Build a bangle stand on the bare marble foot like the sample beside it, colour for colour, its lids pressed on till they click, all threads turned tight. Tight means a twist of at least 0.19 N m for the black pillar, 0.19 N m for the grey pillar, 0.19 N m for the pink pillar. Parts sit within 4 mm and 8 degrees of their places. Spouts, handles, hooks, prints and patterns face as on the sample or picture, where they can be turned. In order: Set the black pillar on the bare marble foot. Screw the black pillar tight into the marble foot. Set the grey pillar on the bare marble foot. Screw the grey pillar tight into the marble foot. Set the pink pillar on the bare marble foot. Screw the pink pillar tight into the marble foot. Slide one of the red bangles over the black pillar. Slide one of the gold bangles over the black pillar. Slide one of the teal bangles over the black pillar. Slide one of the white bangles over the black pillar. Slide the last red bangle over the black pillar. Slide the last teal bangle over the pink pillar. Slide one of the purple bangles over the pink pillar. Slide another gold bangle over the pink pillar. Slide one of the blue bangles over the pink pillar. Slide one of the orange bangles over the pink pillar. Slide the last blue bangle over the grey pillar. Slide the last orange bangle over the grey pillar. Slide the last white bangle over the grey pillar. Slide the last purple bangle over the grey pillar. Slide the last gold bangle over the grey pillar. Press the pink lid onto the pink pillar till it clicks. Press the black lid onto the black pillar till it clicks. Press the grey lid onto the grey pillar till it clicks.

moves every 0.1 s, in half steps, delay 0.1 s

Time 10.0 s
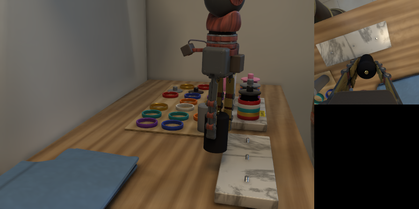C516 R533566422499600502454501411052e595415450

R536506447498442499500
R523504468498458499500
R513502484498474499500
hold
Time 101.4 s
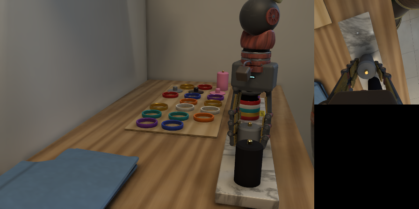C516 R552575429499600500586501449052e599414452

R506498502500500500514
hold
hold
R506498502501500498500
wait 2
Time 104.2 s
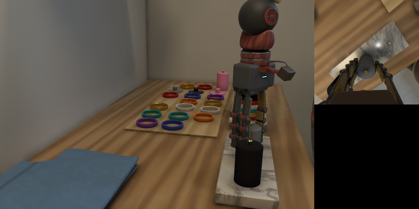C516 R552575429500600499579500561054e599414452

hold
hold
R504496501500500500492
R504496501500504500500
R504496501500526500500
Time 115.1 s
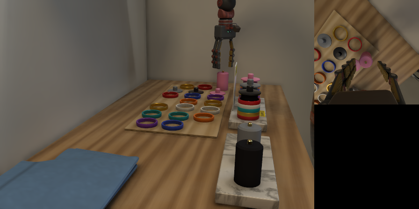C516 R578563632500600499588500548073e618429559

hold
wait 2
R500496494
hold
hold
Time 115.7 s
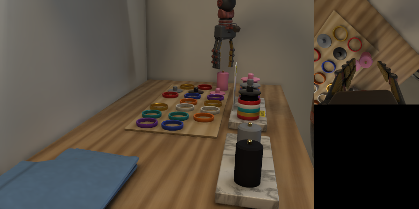C516 R578563632500600499588500548073e618429559

R501496496
hold
hold
R501504496
R501516496
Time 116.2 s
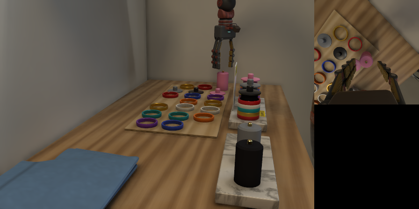C516 R578564632500600499588500548073e618429559

R501534498
R501546498
R501552496
R501546498
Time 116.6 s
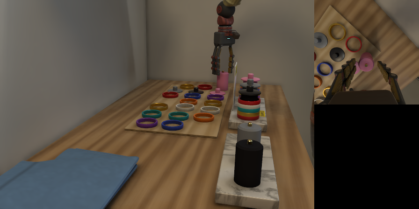C516 R578572632500600499588500548073e617434561

R501534496
R501520496
R501508496
hold
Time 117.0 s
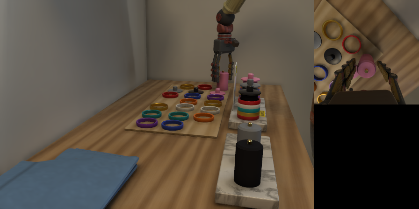C516 R578580631500600499588500548073e616439563

hold
hold
hold
R501496498500500500471
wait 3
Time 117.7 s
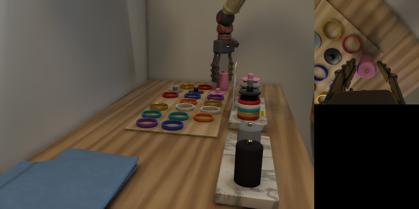C516 R578580632500600499588500548073e615439563

hold
hold
hold
hold
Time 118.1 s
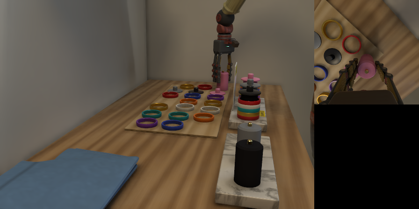C516 R578580632500600499588500548054e615439563

hold
hold
hold
R503496499500500500490
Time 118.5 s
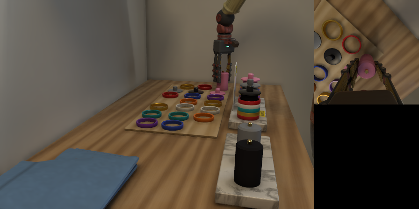C516 R578580632500600499588500548052e615439563

R503488499
R501474496
R498460493502494501500
R496450483500482500500
R487452463500466500500
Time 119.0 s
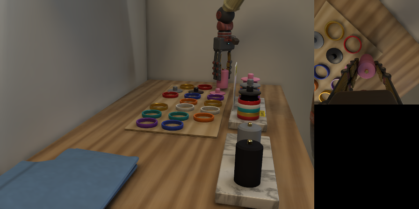C516 R577576631500600500587500549052e616436562

R469464432500448500500
R457482402500436500500
R448490385498428499500
R447492378498424499500
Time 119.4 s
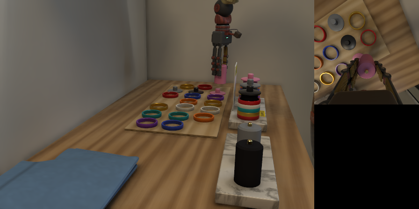C516 R571569618500600500564500577052e614427553

R449492379500424500500
R454494377498424499500
R455492375497424501500
R455494375497426501500
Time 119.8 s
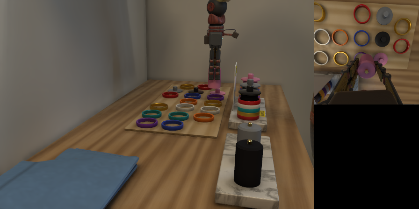C516 R560568592501600500513499599052e607421539

R459492374498426499500
R462494373498424499500
R464494372499424502500
R467494369499424502500
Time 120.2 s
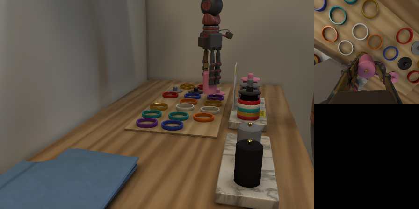C516 R550567566501600501458500591052e602416525

R474492369498424499500
R476492368498424499500
R481494368497424501500
R488494366497426501500
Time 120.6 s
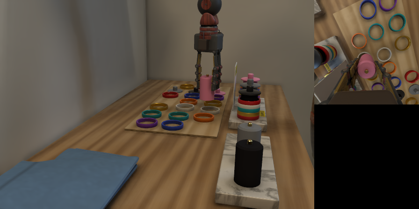C516 R544567538501600501415500553052e599412510

R496494367497426501500
R505494367498424499500
R511494367498424499500
R521494371498424499500
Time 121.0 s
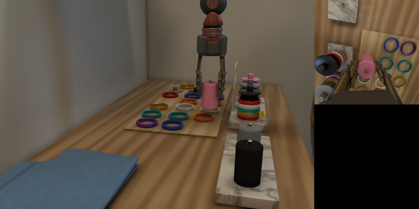C516 R543566506500600502400500493052e600408491

R533494373496424499500
R544496377496424500500
R551496387496424500500
R556500402498426499500
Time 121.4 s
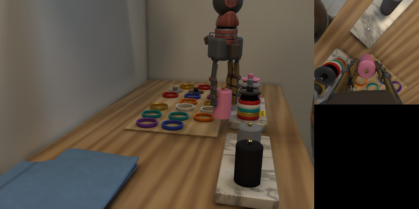C516 R550566479500600502420501440052e604405478

R550504421498430499500
R542508443498438499500
R526504467498454499500
R515502484498472499500
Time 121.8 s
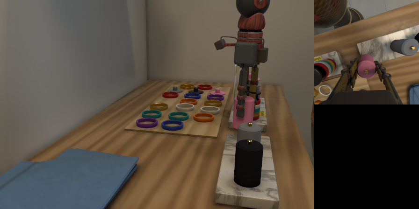C516 R559567464499600501454501411052e607404472

R507500494498488499500
hold
hold
hold
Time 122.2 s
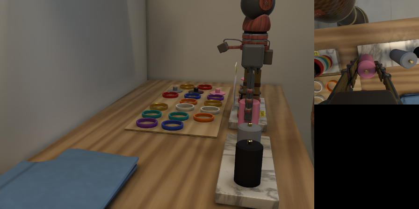C516 R560568462500600500466500406052e607405470

hold
hold
R502496505
hold
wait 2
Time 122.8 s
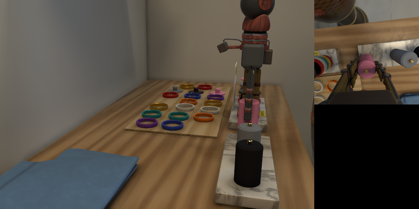C516 R560568462500600500466500406052e607405471

R501498492
R501502481
R500506472
R500508472
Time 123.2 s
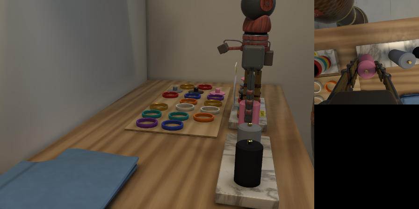C516 R560569459500600501466501406052e607405469

R500510483
R500512494
R503512499
R502510501
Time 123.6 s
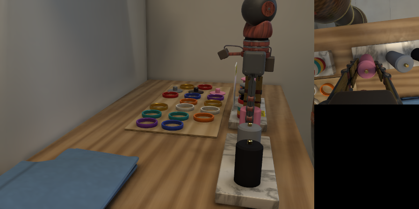C516 R560572456500600501466501406052e604407467

R504508501
R502506501
hold
R504506501
